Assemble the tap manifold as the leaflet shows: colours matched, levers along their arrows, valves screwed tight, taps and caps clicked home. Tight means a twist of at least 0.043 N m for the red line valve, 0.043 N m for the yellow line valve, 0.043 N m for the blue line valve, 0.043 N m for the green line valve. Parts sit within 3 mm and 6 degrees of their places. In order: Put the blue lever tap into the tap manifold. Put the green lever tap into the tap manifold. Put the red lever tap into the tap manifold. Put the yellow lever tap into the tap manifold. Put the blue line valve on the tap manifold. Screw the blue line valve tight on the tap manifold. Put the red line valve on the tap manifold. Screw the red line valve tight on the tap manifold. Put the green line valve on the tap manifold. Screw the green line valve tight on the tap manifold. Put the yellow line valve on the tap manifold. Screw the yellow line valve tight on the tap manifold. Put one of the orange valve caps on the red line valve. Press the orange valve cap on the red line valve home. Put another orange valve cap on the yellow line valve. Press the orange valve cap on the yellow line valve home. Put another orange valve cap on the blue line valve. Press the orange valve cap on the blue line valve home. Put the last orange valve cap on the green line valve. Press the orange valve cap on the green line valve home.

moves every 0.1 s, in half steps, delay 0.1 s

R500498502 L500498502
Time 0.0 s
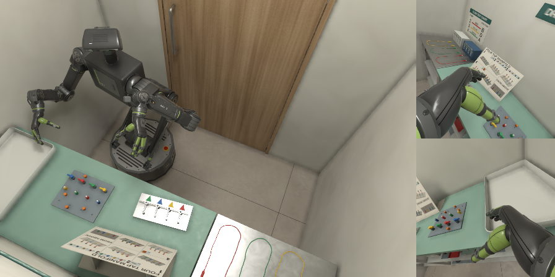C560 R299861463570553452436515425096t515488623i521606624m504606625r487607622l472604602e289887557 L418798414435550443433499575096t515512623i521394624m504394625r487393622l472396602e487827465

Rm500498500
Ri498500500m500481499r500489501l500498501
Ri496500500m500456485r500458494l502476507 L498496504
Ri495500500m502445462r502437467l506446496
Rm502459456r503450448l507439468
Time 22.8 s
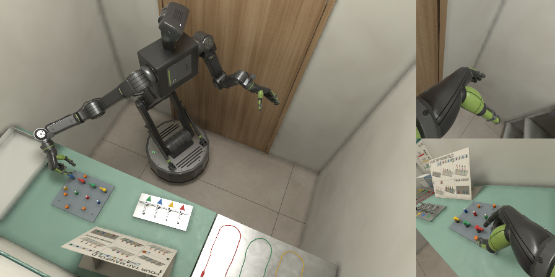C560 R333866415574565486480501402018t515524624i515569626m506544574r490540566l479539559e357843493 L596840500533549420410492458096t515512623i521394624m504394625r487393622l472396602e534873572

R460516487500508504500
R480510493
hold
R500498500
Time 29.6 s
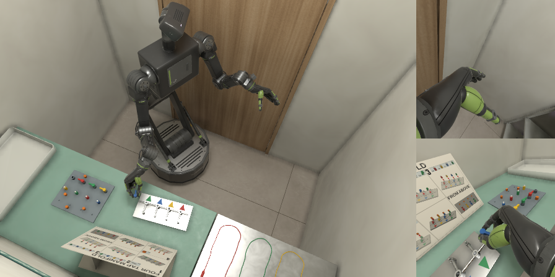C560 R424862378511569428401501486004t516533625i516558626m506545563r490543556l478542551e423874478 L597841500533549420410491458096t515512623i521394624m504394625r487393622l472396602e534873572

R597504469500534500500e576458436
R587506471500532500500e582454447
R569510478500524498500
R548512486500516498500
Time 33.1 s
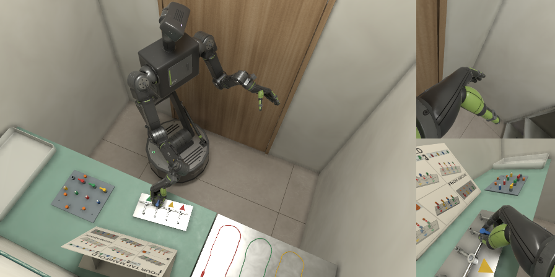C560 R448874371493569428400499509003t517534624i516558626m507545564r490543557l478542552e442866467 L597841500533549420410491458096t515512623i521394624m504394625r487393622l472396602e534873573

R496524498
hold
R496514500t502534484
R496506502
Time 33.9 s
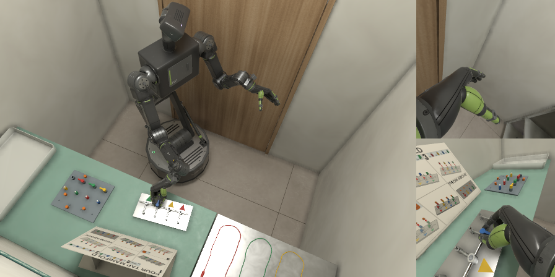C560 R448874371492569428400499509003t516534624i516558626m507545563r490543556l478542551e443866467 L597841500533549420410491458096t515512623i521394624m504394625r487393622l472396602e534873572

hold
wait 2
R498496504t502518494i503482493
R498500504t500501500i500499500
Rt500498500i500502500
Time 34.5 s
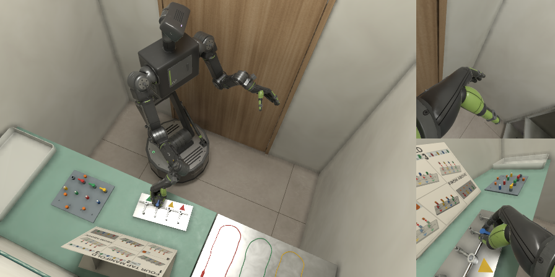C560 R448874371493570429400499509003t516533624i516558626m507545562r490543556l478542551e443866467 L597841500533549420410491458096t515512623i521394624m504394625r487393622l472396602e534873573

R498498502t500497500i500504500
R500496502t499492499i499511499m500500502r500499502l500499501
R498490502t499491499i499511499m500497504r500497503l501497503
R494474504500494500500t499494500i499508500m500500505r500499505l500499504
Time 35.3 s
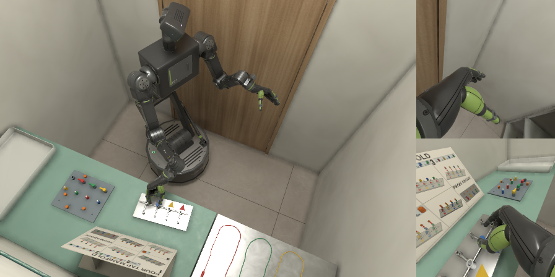C560 R444868372500570428400499500019t515523624i515570625m507544570r490541561l478539556e437868468 L597841500533549420410491458096t515512623i521394624m504394625r487393622l472396602e534873573

R419484523498462500500m500500502r500500502e405524541
R421490524498462500500r500500501e401516543
R423492522500462500500m500500502e401508543
R423494522500462500500e400498547
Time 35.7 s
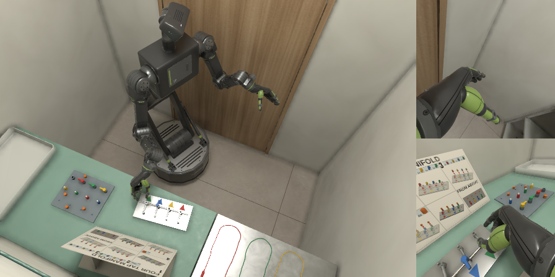C560 R427865377520570431404499472018t515523624i515570625m507543573r490541566l479539560e416873476 L597841500533549420410491458096t515512623i521394624m504394625r487393622l472396602e534874572

R423494522500464500500e400490551
R425496522500464500500e402484551
R425500522500462500500
R425500522498462500500
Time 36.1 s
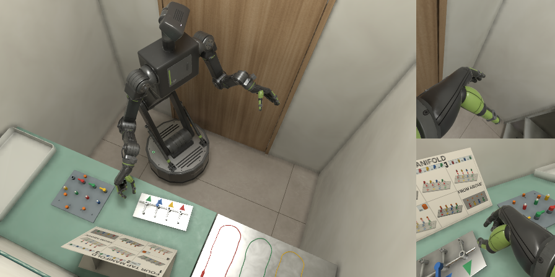C560 R411864381538570439415500447018t515523624i515570625m507543574r490540566l479539560e395871486 L597841500533549420410491458096t515512623i521394624m504394625r487393622l472396602e534873573

R425500522498462500500
R427502522500462500500
R427502522500462498500
R427502522500462498500
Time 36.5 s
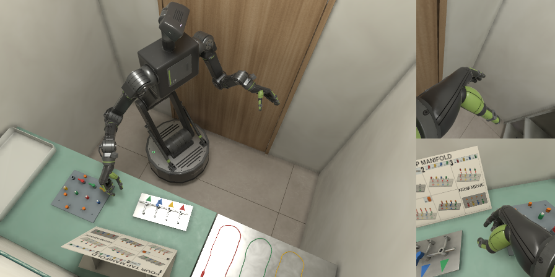C560 R397865385552569450431499428018t515523624i515570625m507543574r490540566l479539560e376863497 L597841500533549420410491458096t515512623i521394624m504394625r487393622l472396602e534873572

R429504522500462500500
R429506520500462500500
R427508520500462498500
R429508520500462498500
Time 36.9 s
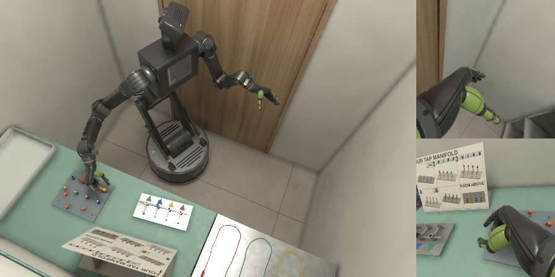C560 R379866391565569469457500410018t515523624i515570625m507543574r490540566l479539560e363852502 L596840500533549420410492458096t515512623i521394624m504394625r487393622l472396602e534873572

R429510520500462500500
R431512520500462500500
R435516520500462500500
R451522516498468500500
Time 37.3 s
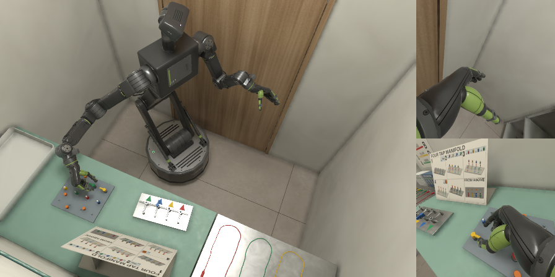C560 R363869395572568488483501401018t515523624i515570625m507543574r490540566l479539560e359845495 L597840500533549420410492458096t515512623i521394624m504394625r487393622l472396602e534873572

R468524513498476500500
R486516510500486502500
R496504504
hold
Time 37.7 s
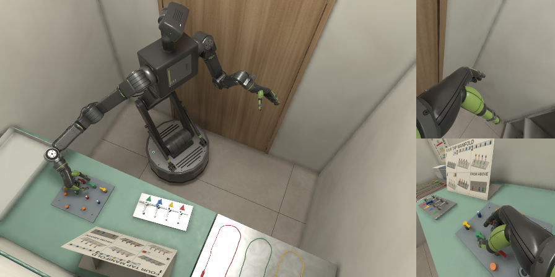C560 R355873398573568500501500400018t515523624i515570625m507543574r490540566l479539560e358841485 L596840500533549420410492458096t515512623i521394624m504394625r487393622l472396602e534873573

R502498502500500500500
hold
hold
hold
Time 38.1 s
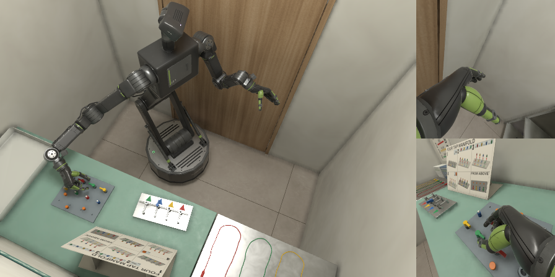C560 R355873398573568501502500400018t515523624i515570625m507543574r490540566l479539560e358841485 L597841500533549420410492458096t515512623i521394624m504394625r487393622l472396602e534873573

hold
hold
R504498502
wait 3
R514508500t500502500i500498500
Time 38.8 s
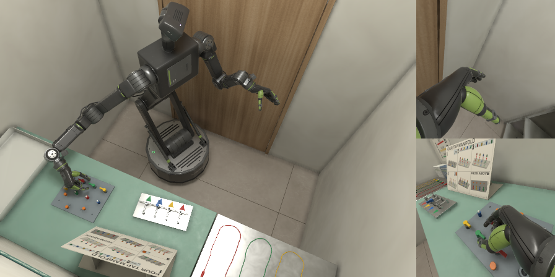C560 R356874398573568501502500400018t515523624i515570625m507543574r490540566l479539560e358841485 L597840500533549420410492458096t515512623i521394624m504394625r487393622l472396602e534873573

R526518501502502500500t501513497i502488497m500500499r500500498l500500498
R526520501t500505499i500496499m499500500r500499500l500499500
R520514501t501515496i502486496m500500498r500500498l500500498
R512508502t500500501i500501501m500500501r500500501l500500501
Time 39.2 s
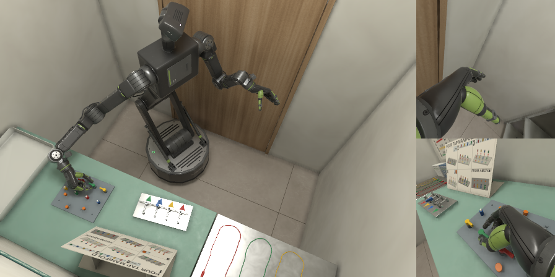C560 R359877398573568501501501400006t516531623i516562623m506543573r490540565l479539559e360844487 L597841500533549420410492458096t515512623i521394624m504394625r487393622l472396602e534873573

Rt501512497i501489497m500500498r500501498l500501499
R502500502t501515495i502486495m500500497r500500497l501500497
Rt501511496i502489496l501501497
Rt500508498i501492498m500500497r500500497
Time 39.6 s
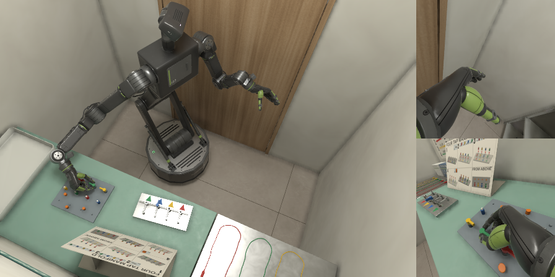C560 R361878398573568501501501400002t516535622i516560623m506543571r490540563l479539558e360844487 L596840500533549420410492458096t515512623i521394624m504394625r487393622l472396602e534873572

Rt500504499i500496499m500500497r500500497l500501498
Rt500501500i499498500m500500497l500500498
Rt500500501i499500500m500500497r500501497l500500498
R504500500t500498501i500501501m500501498r500501499
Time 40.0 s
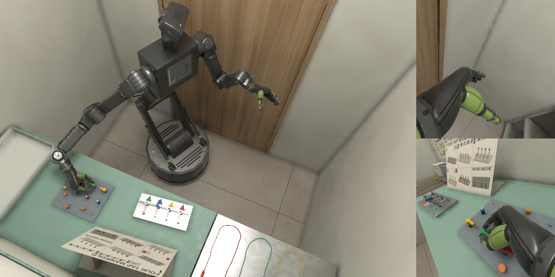C560 R361878398573568501501501400003t516534623i516560624m507544567r490540560l479540554e360844487 L597840500533549420410492458096t515512623i521394624m504394625r487393622l472396602e534873572

R506500500t500498501i500502501m500501500r500501500
R508500500t500499500i500500501m500500503r500500502l500500502
R506498500t499497500i499502500m500499504r500500503
Rr500500503l500499503
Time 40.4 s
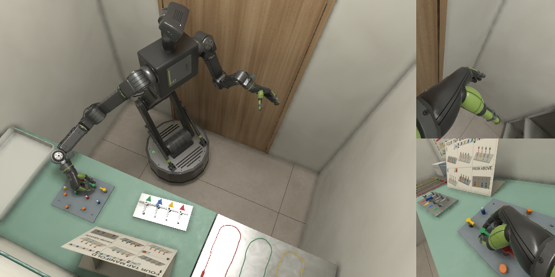C560 R361878398573568501501501400007t516532624i516562625m507544566r490541559l479540553e360845487 L597840500533549420410492458096t515512623i521394624m504394625r487393622l472396602e534873573

R502496500t499496500i499504500m500500505r500499505l500499504
Rt500497501m499500505r500499505l501499504
Rm500500503r500499503l500500502
Rm500500502l500500501
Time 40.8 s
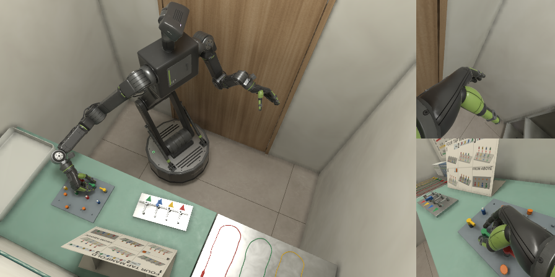C560 R362878398573568501501501400012t515528624i515566625m507543573r491540565l479539559e360845487 L597840500533549420410492458096t515512623i521394624m504394625r487393622l472396602e534873573

Rt500506500i500496500
hold
Rt500506499i500496500
R500498500t500505500i500496500
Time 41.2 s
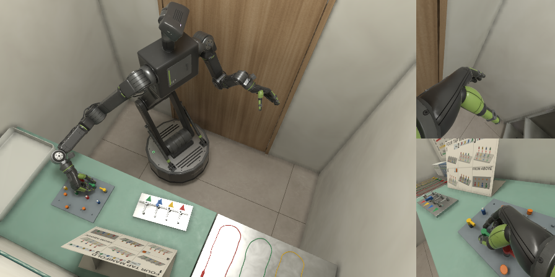C560 R362878398573568501501501400006t515532625i515563625m507543574r491540566l478539559e360845487 L597840500533549420410492458096t515512623i521394624m504394625r487393622l472396602e534873573

Rt500500499i500496500
Rt500499500i501495500
Rt500501500i500499500
Rt501508498i501495498m500500499
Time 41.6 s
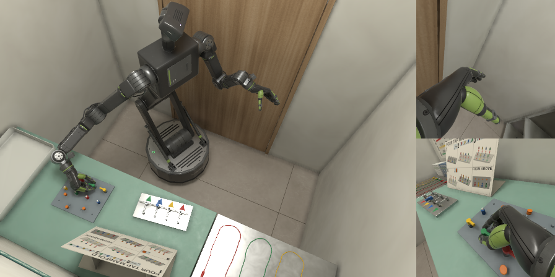C560 R361879398573568501501501400005t515531624i516560626m507543574r491540566l478539559e360845487 L597840500533549420410492458096t515512623i521394624m504394625r487393622l472396602e534873573

R502496502t501512497i501493497m500500497r500500497l501500497
Rt501510497i501495498
Rm500500497r500500497
R500486502i501494498m500500497r500500497l501500498
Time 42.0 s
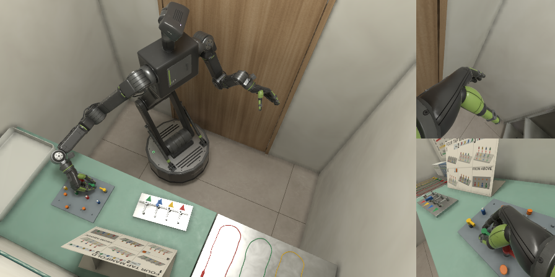C560 R362878398573568501501501400003t515534624i516560625m507543572r491540563l479539557e360845487 L597840500533549420410492458096t515512623i521394624m504394625r487393622l472396602e534873573

R502474502m500500497l500500498
R502464502t500507498m500500497r500500497l500500498
R502464502m500500497l500500498
R502474502
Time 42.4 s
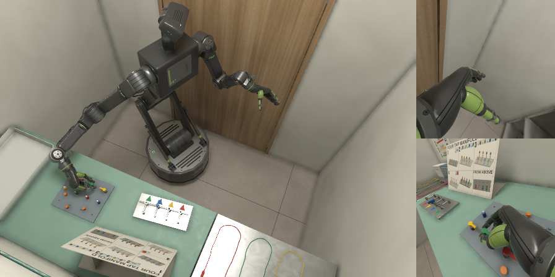C560 R361873398573568501501501400002t515534624i516560625m507544568r491540560l479539554e359844488 L597840500533549420410492458096t515512623i521394624m504394625r487393622l472396602e534873573

R502488502m500500497r499501498l500501498
hold
R502496500
Rt501507498m500501499r500502499l500501499
hold
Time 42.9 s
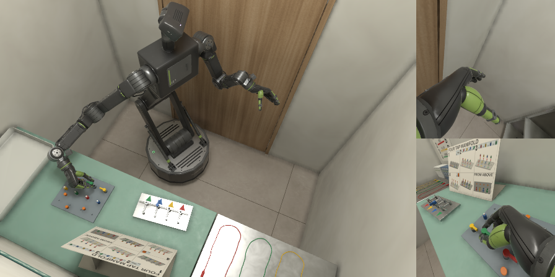C560 R361871398573568501501501400003t515534624i516560625m507544565r490540558l479540552e359843488 L597840500533549420410492458096t515512623i521394624m504394625r487393622l472396602e534873573

hold
R516486499500512502500
R534474493500526502500
R550472490498534502500
R560476486498536502500
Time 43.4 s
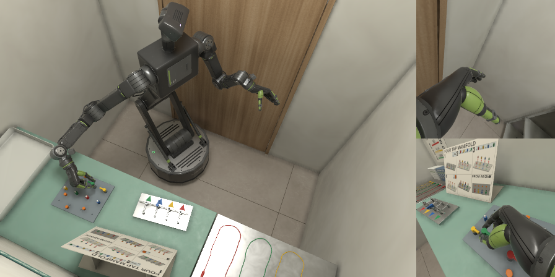C560 R365869397572569495492501400003t515534624i516560625m507545564r490542557l478541552e359845493 L596840500533549420410492458096t515512623i521394624m504394625r487393622l472396602e534873573

R565484484500536500500
R567486482500538500500
R569490482498538500500
R569490482498538500500
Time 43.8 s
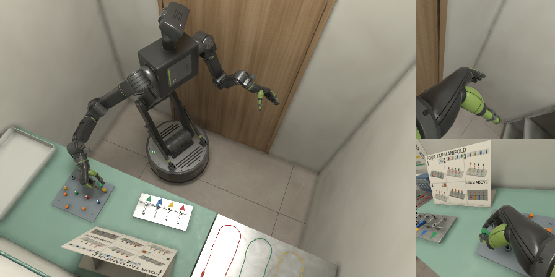C560 R378865392567570475465500406003t515534624i516560625m507545564r490542557l478541552e360849501 L597841500533549420410492458096t515512623i521394624m504394625r487393622l472396602e534873572

R569490482498538500500
R567492482500538502500t501508498i501492498
R567494482500538502500t501509497i501491497m500500499r500501499l500501500
R565494480498538502500t502511497i502489497
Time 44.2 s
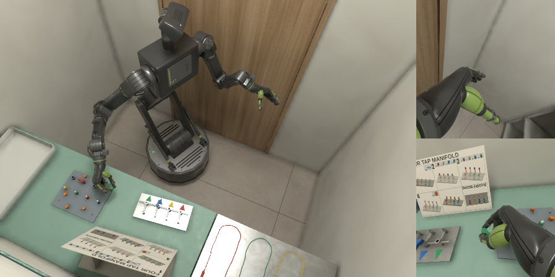C560 R392864388557570458442499419003t515534624i516560625m507545564r490542557l478541552e367856500 L597840500533549420410492458096t515512623i521394624m504394625r487393622l472396602e534873572

R565496480500538500500i502488496l500501499
R567496480500538500500t502512497
R567498482500538502500e574530442
R567498482500538502500t501513496i501488496e576524440
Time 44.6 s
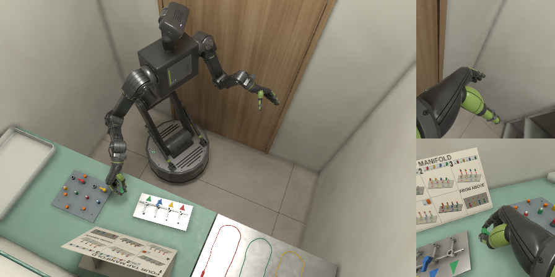C560 R406864383543570444422498438003t516535624i516559625m507545563r490543556l478542551e382866490 L597841500533549420410492458096t515512623i521394624m504394625r487393622l472396602e534873572

R567500482500538502500t501514495i502487495
R567502480500536502500
R569504480500536502500t501515495i502486495
R565508482500536500500
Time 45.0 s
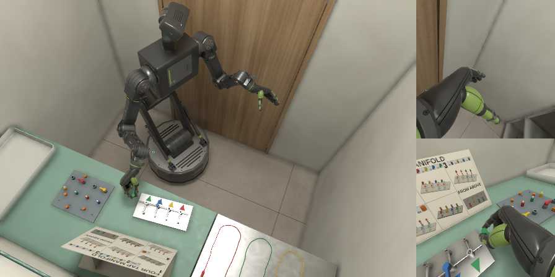C560 R421864378525571434408497462002t516535624i516559625m507545563r490543556l478542551e400870477 L597841500533549420410492458096t515512623i521394624m504394625r487393622l472396602e534873572

R554512486500532500500
R542514489500526502500e559492470
R522510495500514502500
R506504500500506500500
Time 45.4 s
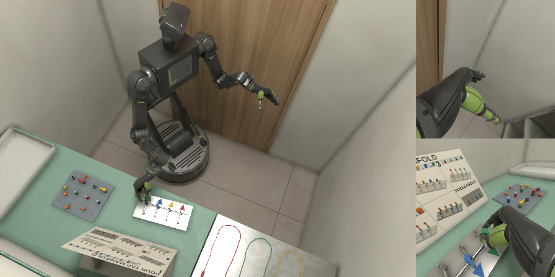C560 R432867374508571430401496485002t515535624i516559625m507545563r490543556l478542551e417870469 L597841500533549420410491458096t515512623i521394624m504394625r487393622l472396602e534873572

R500500502
R500498502
hold
hold
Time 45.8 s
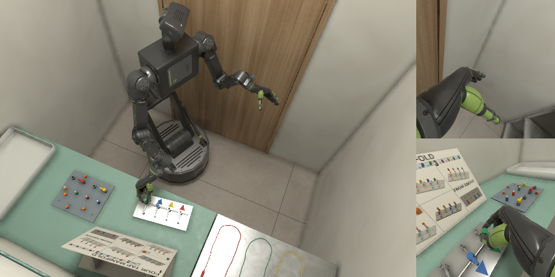C560 R433868374506571430401496488002t515535624i516559625m507545563r490543556l478542551e419869468 L597841500533549420410491458096t515512623i521394624m504394625r487393622l472396602e534873573

hold
hold
R496498504
hold
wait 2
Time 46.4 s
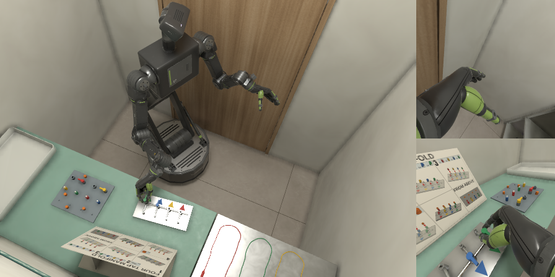C560 R433868374506571430401496487002t515535624i516559625m507545563r490543556l478542551e419870469 L597841500533549420410491458096t515512623i521394624m504394625r487393622l472396602e534873572

R500500502500496500500
R498504504500494500500
R498508504
R498508502
